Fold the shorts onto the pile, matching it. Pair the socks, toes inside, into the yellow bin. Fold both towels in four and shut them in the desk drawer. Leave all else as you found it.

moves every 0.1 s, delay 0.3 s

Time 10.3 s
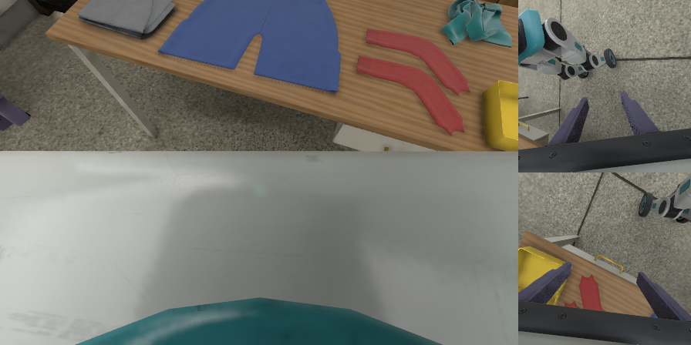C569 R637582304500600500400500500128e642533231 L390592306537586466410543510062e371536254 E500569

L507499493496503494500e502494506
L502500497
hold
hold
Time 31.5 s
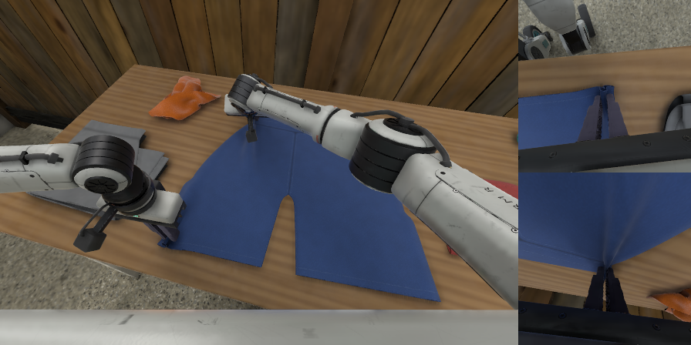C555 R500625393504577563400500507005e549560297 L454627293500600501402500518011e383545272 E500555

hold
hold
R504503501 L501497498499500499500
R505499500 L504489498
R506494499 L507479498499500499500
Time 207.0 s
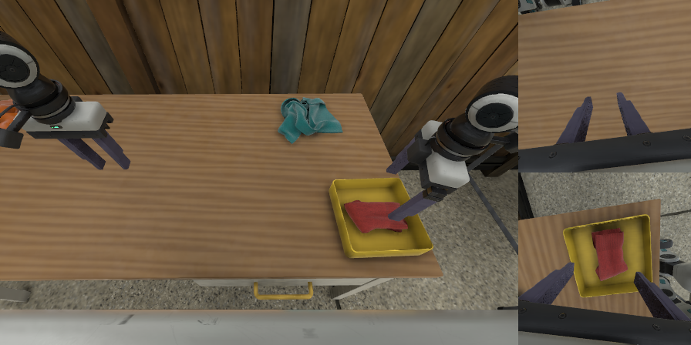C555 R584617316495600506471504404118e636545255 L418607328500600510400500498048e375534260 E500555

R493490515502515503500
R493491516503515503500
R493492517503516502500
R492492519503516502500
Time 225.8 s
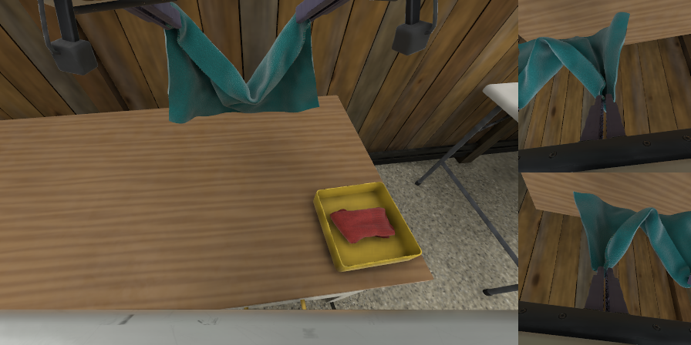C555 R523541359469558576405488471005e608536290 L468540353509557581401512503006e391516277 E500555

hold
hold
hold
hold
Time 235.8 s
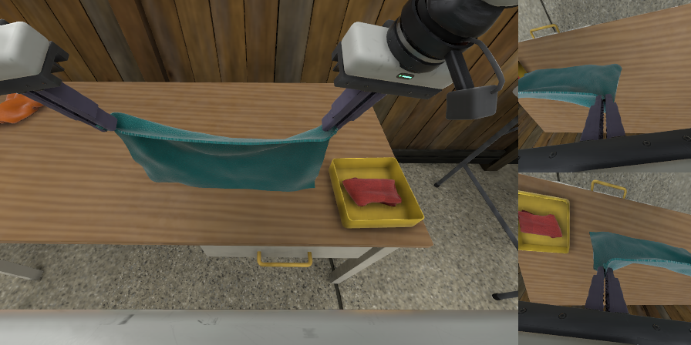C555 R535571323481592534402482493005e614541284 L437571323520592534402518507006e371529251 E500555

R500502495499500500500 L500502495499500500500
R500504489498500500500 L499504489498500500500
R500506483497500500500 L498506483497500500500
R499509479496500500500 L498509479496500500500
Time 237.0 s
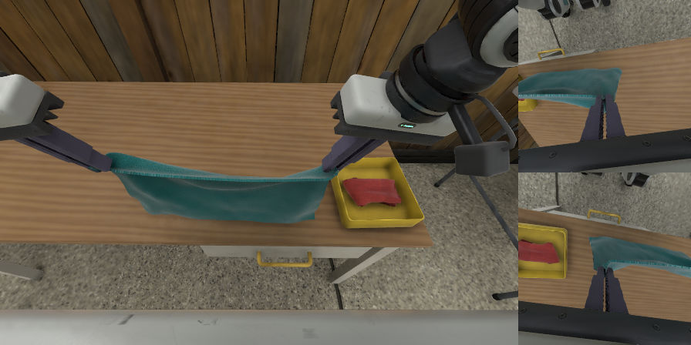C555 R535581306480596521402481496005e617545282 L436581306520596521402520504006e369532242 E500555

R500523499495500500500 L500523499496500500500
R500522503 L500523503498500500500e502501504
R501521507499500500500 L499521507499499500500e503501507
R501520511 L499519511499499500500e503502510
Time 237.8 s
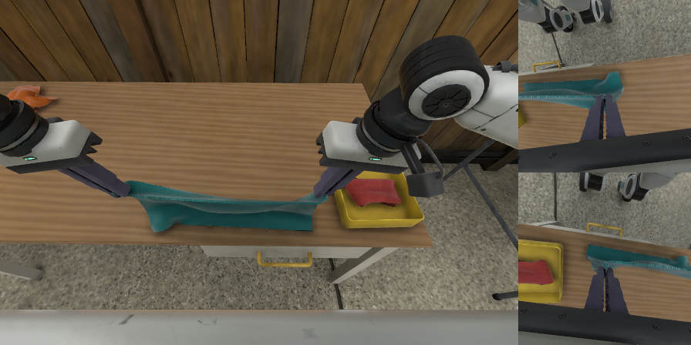C555 R535600306480598509402480497005e618554279 L436600306520597509402520501006e369535245 E500555

R500508522 L500508522
R500508523 L500508522
R500508522 L500508522
R500508521 L500508522
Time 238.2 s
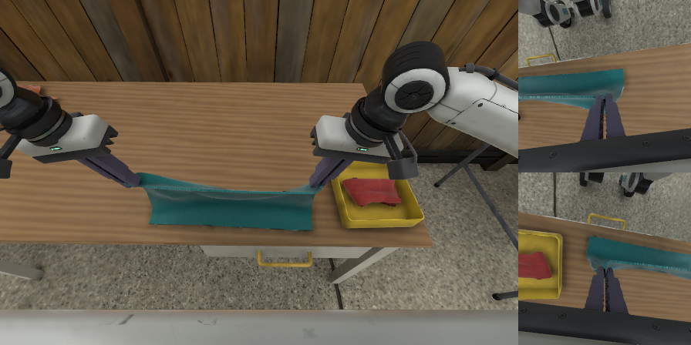C555 R535605315480598509402480497005e616556280 L436605315520597509402520501006e371536252 E500555

R500508522 L499507522
R500508523e494498506 L499507522
R500507522 L500507523
R500506523 L500507522e510498517
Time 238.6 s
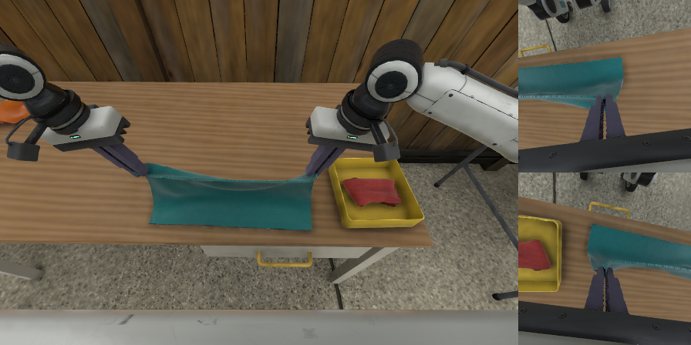C555 R535608325480598509402480497005e613558282 L436609325520597509402520501006e375537259 E500555

R500507522 L500507522e509499514
R501507522 L500506522
R500507522 L500508522
R500507522 L500507523
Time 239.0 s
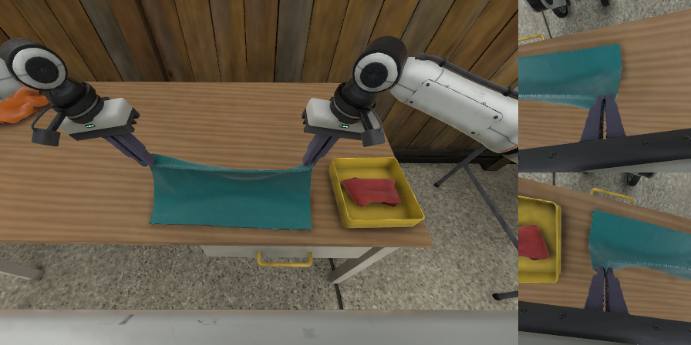C555 R534612335480598509402480497005e609557285 L435612335520597509402520501006e379537266 E500555

R500508522 L500508522
R500508521 L500508521
R500506517 L500506517
R500504513 L500504512
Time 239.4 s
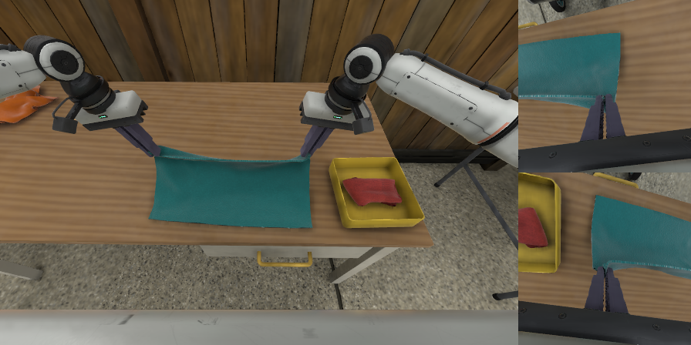C555 R534615345480598509402480497005e604558288 L435615345521597509402520501006e384539273 E500555

L500502506
R500500502
R500500500
hold
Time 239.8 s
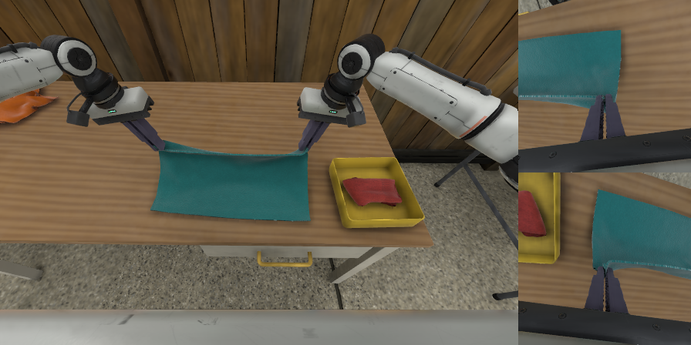C555 R534617352480597509402480497005e600558291 L436617351520597510402520501006e388541278 E500555

hold
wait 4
R500501496 L499501497501502501500
R499502492501500499500 L498502493501505501500
R498503487502500499500 L497504489502507501500
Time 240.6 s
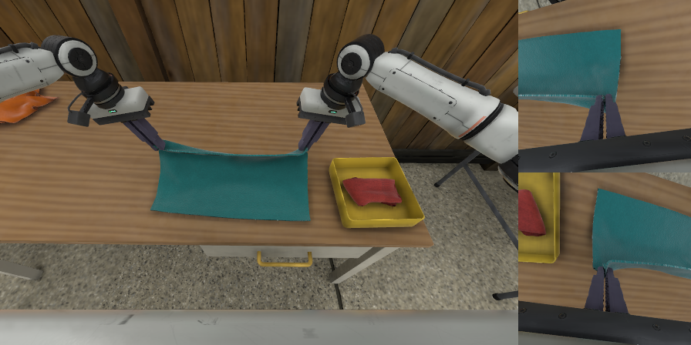C555 R534617352480597510402480497005e599558291 L436617351520597510402520501006e388541278 E500555

R498504484502500499500 L497505486503509502500
R498506483503500498500 L497506485503510502500
R498507483503500498500 L497506486503510502500
R498508483502500499500 L497507486503510502500
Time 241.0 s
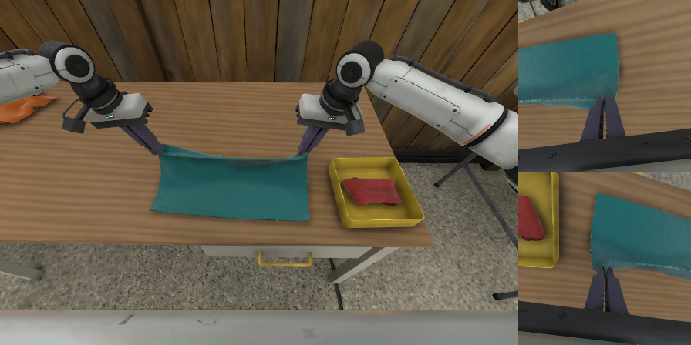C555 R534619347481597512402481497005e601559289 L435619348519598511402518510006e386541276 E500555

R498508484502500499500 L497508486503510502500e493498491
R498509484502500498500 L497510487502509502500
R498510485502500498500 L496510488502508502500
R498511486502500499500 L497511487503508502500
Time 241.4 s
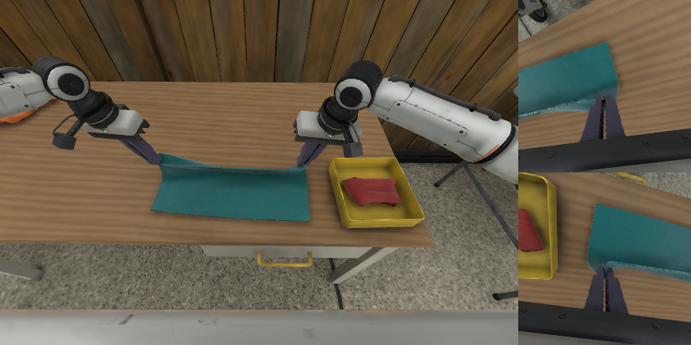C555 R533622340483597516401483496005e605562286 L433622341518598513404514526005e382542271 E500555

R499512486502500499500 L497512488503508502500
R499512486503500498500 L497512488502508502500
R499513486e504503495 L497513489502508502500
R499513487502500499500 L497513489503508502500
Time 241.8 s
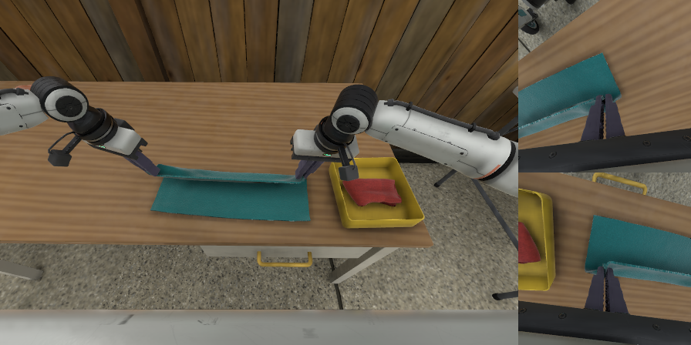C555 R532627333485597520401485495005e607565283 L432627336517597515408510538005e379542267 E500555

R499513488502500499500 L497513490503508502500
R499514488502500498500 L497514489502507502500
R499514488502500498500 L497514490502507501500
R499515488502500499500 L497514491502506501500
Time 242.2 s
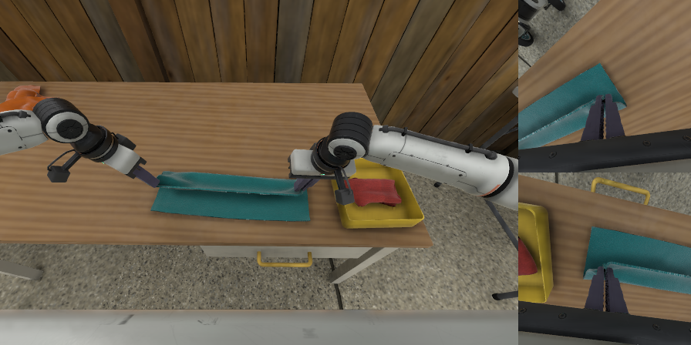C555 R531632327486596524401487495005e609567281 L431633331516597516413506550005e377544263 E500555

R499515489502500499500 L497515491502506502500
R500516490 L498516492502506502500
R500516492501499499500 L498516493502505502500
R500514494501500498500 L498513495501504501500
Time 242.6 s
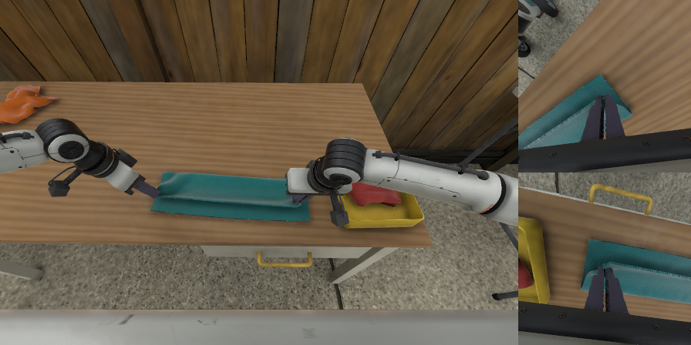C555 R530639322488596527401489495005e609571278 L430639326516597518419503558005e376545260 E500555

R500510497501500499500 L498510497
L498506499500501501500
R501502500
R501501500500500499500
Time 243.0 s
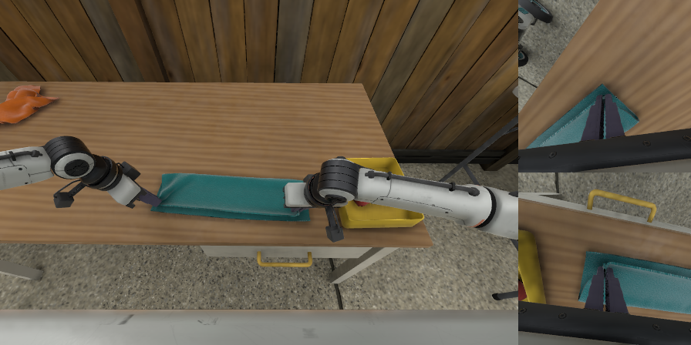C555 R530645319489595528401490494005e609574276 L430645324516597519423500564005e375547259 E500555

hold
L499500500
R500500498 L499501498
R500501497 L499501496
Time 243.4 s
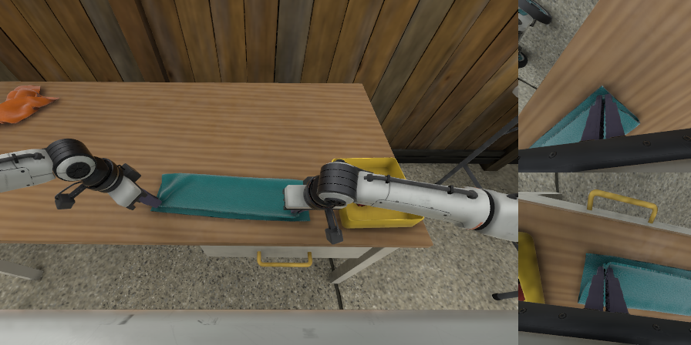C555 R530646319489595529401490494005e609575276 L430646323516597519424500564005e376548259 E500555

R500501496 L499502494
R500501496500500500513 L499502493500500500513
R503501497 L499502495
R506501498500500499519 L499501498500500501524
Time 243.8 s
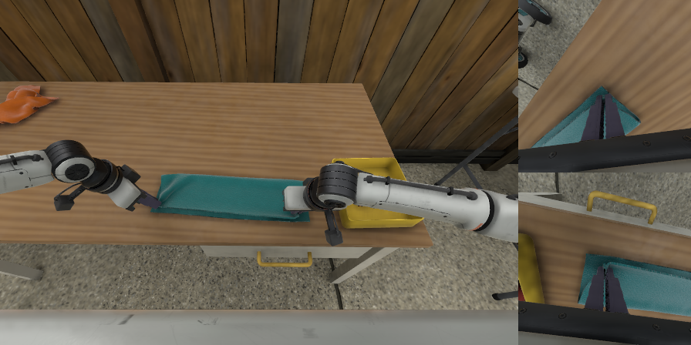C555 R530646318489595529401490494005e608575276 L430646322516597519424500565005e375548258 E500555

R508500500
R507499500500500500506 L500500500500500500535
R506499500 L501500500
R506499500 L501500500500500500505
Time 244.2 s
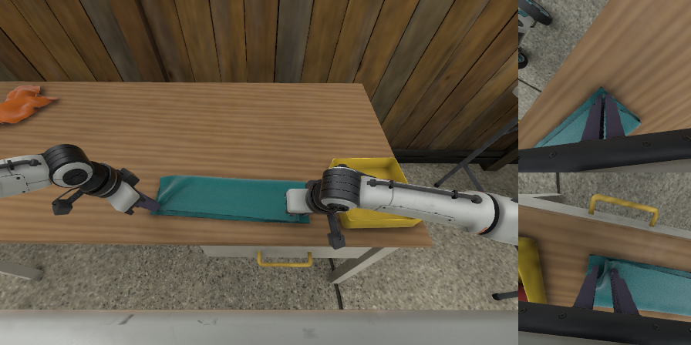C555 R531646317489595529401491494024e610575275 L429647321515597519423499564009e375548257 E500555

R507499501 L501499500
R508500500 L500498500500500500505
R509500500
R509500500e507493498 L500498500500500500505
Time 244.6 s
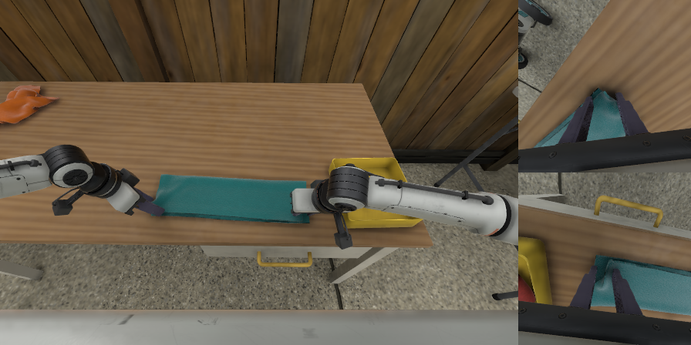C555 R534646317489595529401490494030e612574273 L429647321515597519423499564045e375548257 E500555

R508499500e507493499
R508499500e506496497 L500498501500500500505
R508500500
R508500500500500500503 L500498500
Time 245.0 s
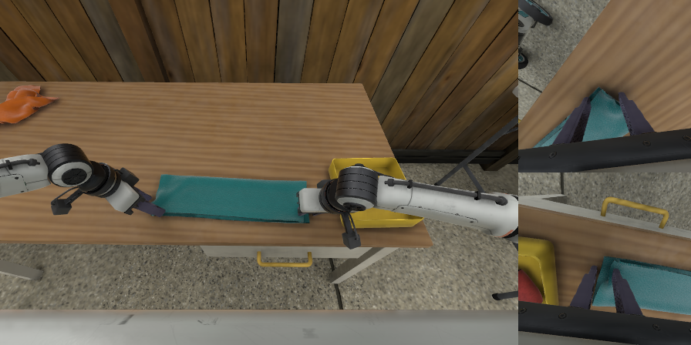C555 R538646317489595529401490494030e615572272 L429646321515597519423499564055e375547257 E500555

R506493500 L500495499
R502484500500500500507 L500491500
R500473500 L500485500
R500463500499500500511 L500479500
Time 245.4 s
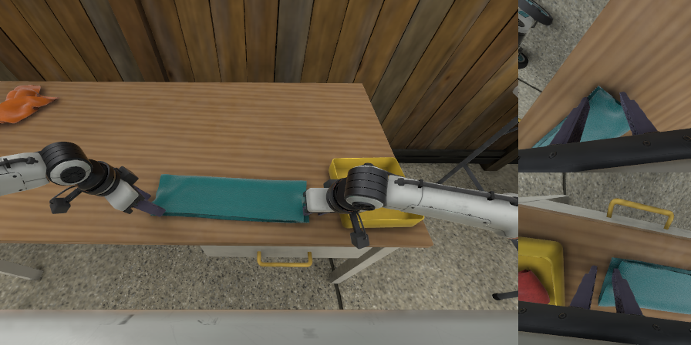C555 R542645317489595529401490494030e618570270 L429645321515597519423499564060e374547257 E500555

R501459500 L500481500499498500500e498491498
R502460500498500499500 L500488500498495500497
R508465502497500498500 L500494502497491499500
R516469504496501497503 L500498504497487499500
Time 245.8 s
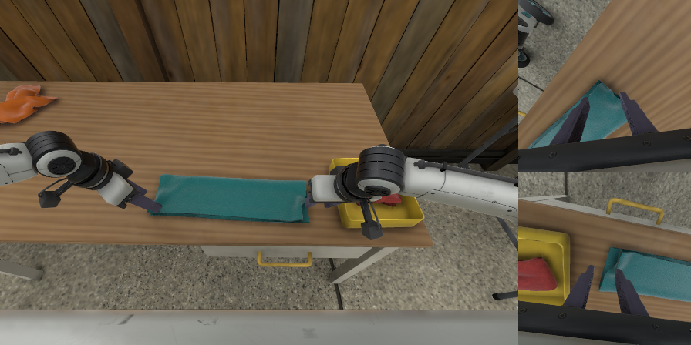C555 R542631317489595529401490494041e620566271 L429637321515597519423499564060e373545255 E500555

R526473506495501497500 L500500505496485500500
R533476508495501498500 L500501506496486500500
R537480509496501498500 L499501507497487500500
R538483510497501498503 L499501508497488500500
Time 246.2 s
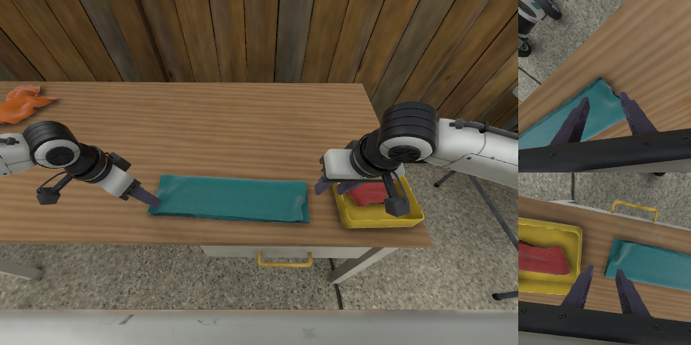C555 R547616318492597525400493495044e621559273 L429635322513598517414503551057e374544256 E500555

R540486511497501498500 L500501508497490499500
R541489510497501498500 L500502508498490499497
R541491510497501498500e510488487 L499502508498491500500
R541492511497501498500e508487490 L500501508498492500500
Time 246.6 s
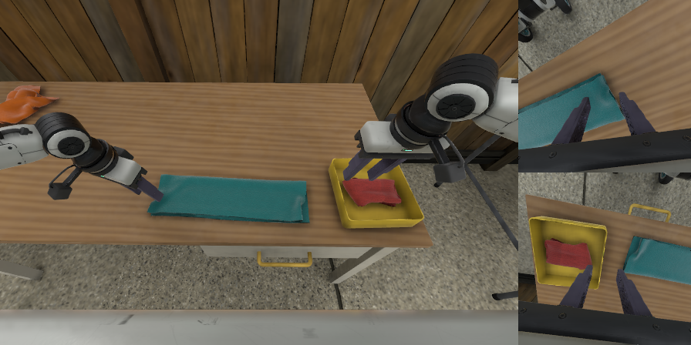C555 R564608322495598519400495497047e628552268 L429636325511598514406505533057e376545260 E500555

R541494511497501498500e507492490 L500501509498492500500e506499510
R542495511498501498503 L500502509498492500500
R542496511498501498500 L500502509498492500500
R542497510498501498500 L500503508498492500500
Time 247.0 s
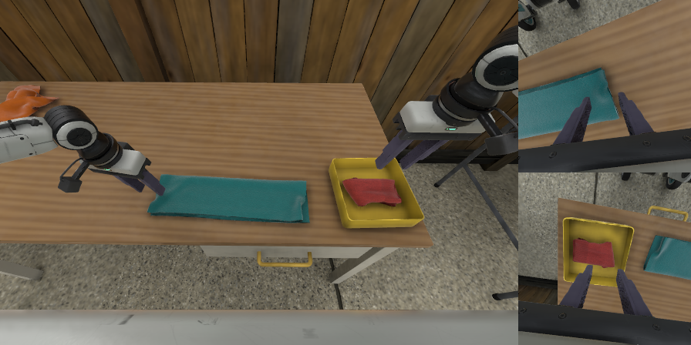C555 R582603327498599514400498498047e633546262 L429636328509599512402507519054e378545264 E500555

R535498509 L500502507499494500500
R527499507499500499500 L499502505499496500500
R516500504
R505500502 L500500501500499500500
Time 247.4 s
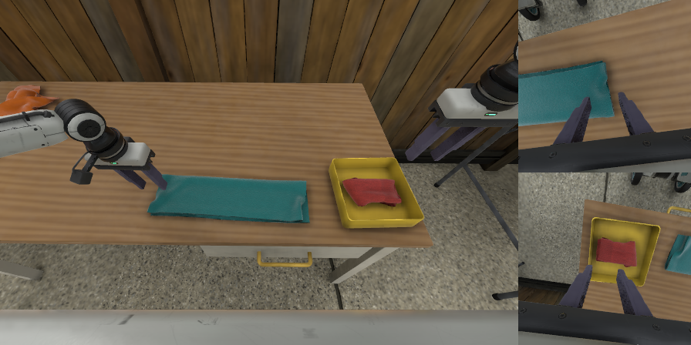C555 R601602332500599511400500500050e634544258 L429637332508599510401508507054e381546268 E500555

hold
L500500500
hold
hold
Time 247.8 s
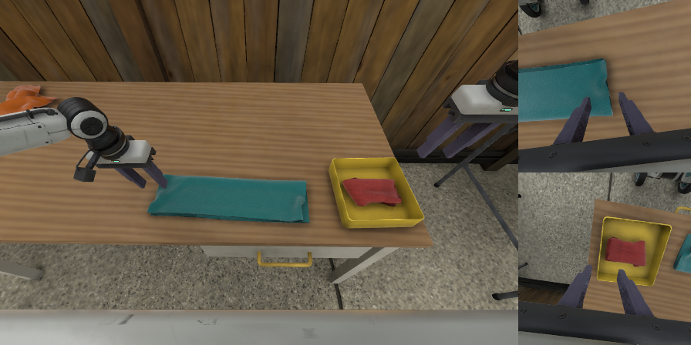C555 R606602333500600510400500499050e635544258 L429638333508599510400508504054e382546269 E500555

L501502499
L503504499
L505506499
L505507499
L505508499
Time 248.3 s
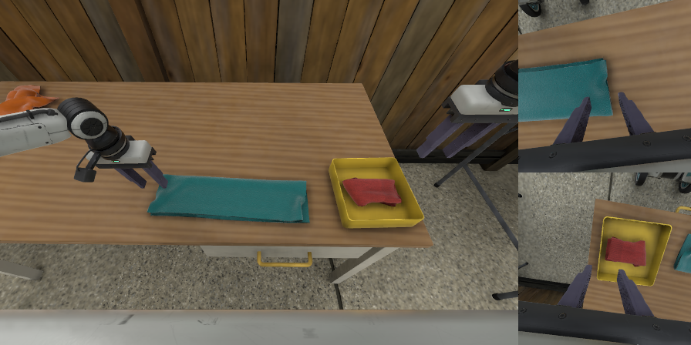C555 R606602333500599510400500499050e635544258 L429638333508599510400508504054e382546269 E500555

L505509499
L504510499500501499500
L503510499
L502510500
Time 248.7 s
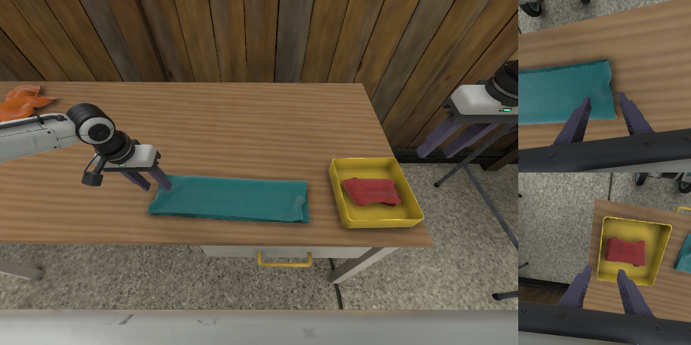C555 R606602333500599510400500499050e635544258 L431641333508599510400507504054e383548270 E500555

L501510500
L500508500
L500505500
L500502500
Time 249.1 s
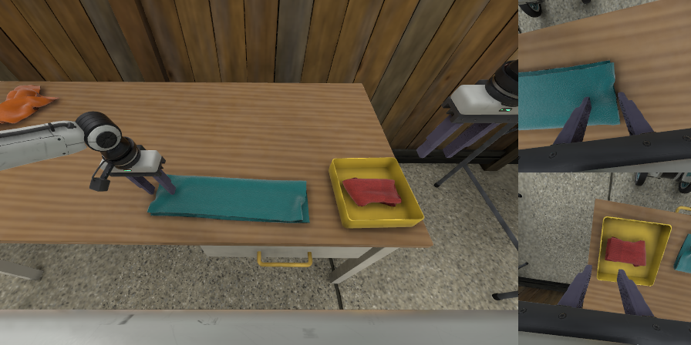C555 R606602333500599510400500499050e635544258 L433645333509599510400508505054e384550271 E500555

hold
hold
L500501500
L500503500500499500500
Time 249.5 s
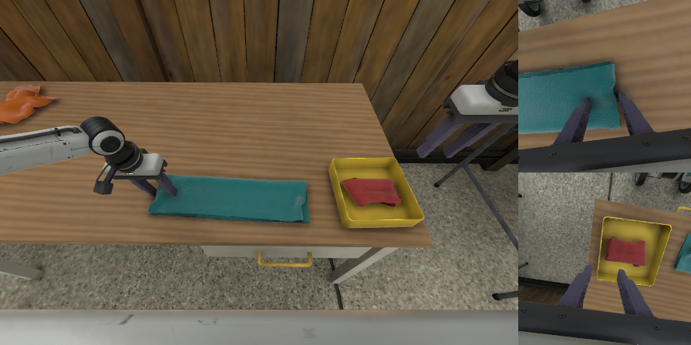C555 R606602333500599510400500499050e635544258 L433648332509599510400508505054e384551272 E500555

L500504500
L500504500
L500504500
L500504500500500501500
hold
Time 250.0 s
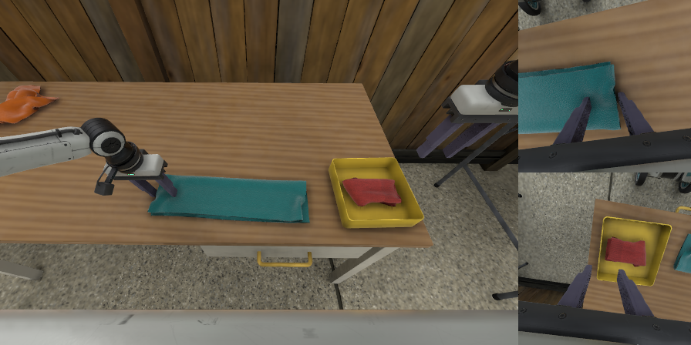C555 R606602333500599510400500499050e635544258 L433649333509599510400509504054e384551272 E500555

hold
L500503500500500500492
L502503500500500499500
L503503500
L505503500500500499500
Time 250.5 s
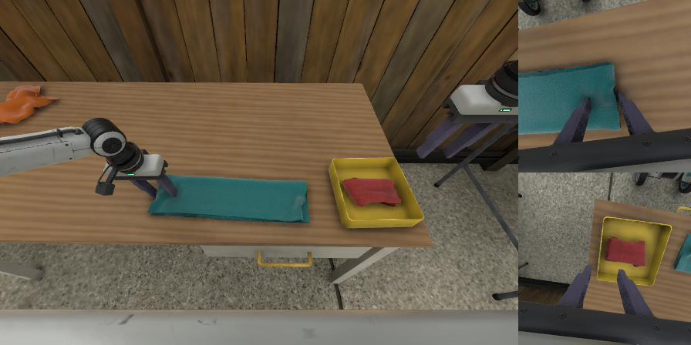C555 R606602333500599510400500499050e635544258 L433649333508599510400508504054e385552272 E500555

L506503500500500498500
L503503499500500498492
L505504499
L504504499500500498492
